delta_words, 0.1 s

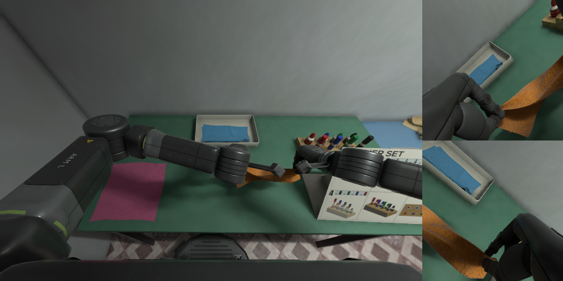R 298 509 275, 0 100 0, -3 0 100, 0, tips 15 34 124, 18 49 125, 6 45 63, -10 43 56, -22 42 51. L 97 506 277, 7 100 0, -22 2 -97, 0, tips 14 -41 121, 24 -43 123, 6 -53 123, -10 -43 56, -22 -42 51. Base. Head 0 52. Camera 677, 0 79 62, 100 0 0

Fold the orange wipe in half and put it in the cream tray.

R left 1 away 1t502520493i503480490m500500500r500500500l500500500 L left 1 away 1t504485494i495508496m500506497r500500500l501501500 B500500500
